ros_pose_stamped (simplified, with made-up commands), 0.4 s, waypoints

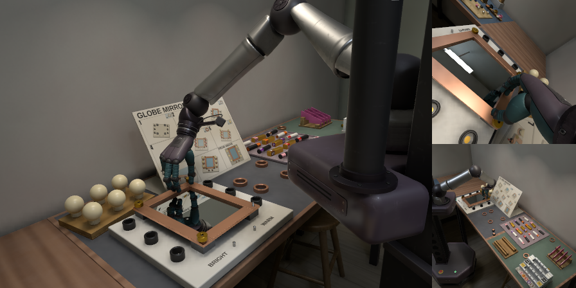R 403 361 66, 0 0 -100, -68 73 0, 43, tips 23 17 125, 24 74 125, 7 75 126, -10 40 66, -21 39 60. Base. Camera -401 446 436, 93 -22 -31, -25 -97 -6
pose: {position: {x: 0.4031, y: 0.3611, z: 0.0660}, orientation: {x: 0.365, y: -0.931, z: 0.000, w: 0.002}}
gripper: {position: 0.0429}
thumb: {thumb_x: 0.0226, thumb_y: 0.0166, thumb_z: 0.1248}
index: {index_x: 0.0239, index_y: 0.0745, index_z: 0.1254}
middle: {middle_x: 0.0065, middle_y: 0.0745, middle_z: 0.1256}
ring: {ring_x: -0.0099, ring_y: 0.0399, ring_z: 0.0659}
little: {little_x: -0.0212, little_y: 0.0390, little_z: 0.0596}
base: {forward: 0.0000, left: 0.0000, turn_left: 0.000}

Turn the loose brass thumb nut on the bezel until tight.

pose: {position: {x: 0.4342, y: 0.3538, z: 0.0650}, orientation: {x: 0.366, y: -0.931, z: -0.001, w: 0.000}}
gripper: {position: 0.0385}
thumb: {thumb_x: 0.0121, thumb_y: 0.0202, thumb_z: 0.1242}
index: {index_x: 0.0232, index_y: 0.0752, index_z: 0.1258}
middle: {middle_x: 0.0065, middle_y: 0.0744, middle_z: 0.1256}
ring: {ring_x: -0.0099, ring_y: 0.0400, ring_z: 0.0661}
little: {little_x: -0.0210, little_y: 0.0390, little_z: 0.0596}
base: {forward: 0.0001, left: -0.0001, turn_left: 0.000}
